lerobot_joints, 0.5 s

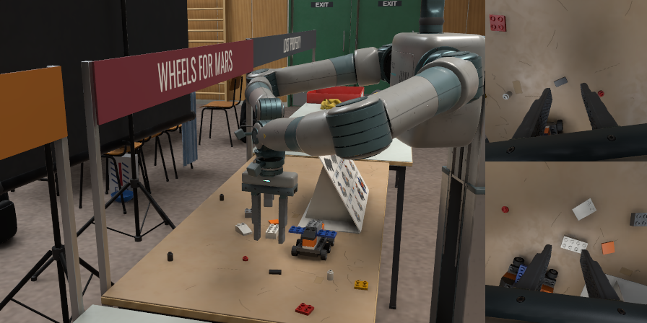R joints 80 16 -95 110 -102 86 -77, 495 11 120, 0 0 -100, -15 -99 0, 51. L joints 81 49 -100 119 77 -78 -41, 512 241 101, 0 0 -100, 93 -38 0, 52. Torso joints 733. Base. Camera 612 1474 623, -3 -97 -26, -100 3 -1
{"right_j1.pos": 79.9, "right_j2.pos": 16.1, "right_j3.pos": -95.1, "right_j4.pos": 109.6, "right_j5.pos": -102.1, "right_j6.pos": 85.8, "right_j7.pos": -76.8, "right_grip.pos": 40, "left_j1.pos": 81.3, "left_j2.pos": 48.9, "left_j3.pos": -99.7, "left_j4.pos": 118.5, "left_j5.pos": 76.6, "left_j6.pos": -78.4, "left_j7.pos": -40.6, "left_grip.pos": 40, "t1.pos": 732.9, "forward.pos": 0.0, "left.pos": 0.0, "turn_left.pos": 0.0}

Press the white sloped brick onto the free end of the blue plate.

{"right_j1.pos": 75.5, "right_j2.pos": 20.4, "right_j3.pos": -93.1, "right_j4.pos": 100.8, "right_j5.pos": -105.3, "right_j6.pos": 84.5, "right_j7.pos": -49.7, "right_grip.pos": 40, "left_j1.pos": 81.3, "left_j2.pos": 48.9, "left_j3.pos": -99.7, "left_j4.pos": 118.5, "left_j5.pos": 76.6, "left_j6.pos": -78.4, "left_j7.pos": -40.6, "left_grip.pos": 40, "t1.pos": 732.8, "forward.pos": -0.1, "left.pos": 0.0, "turn_left.pos": 0.0}
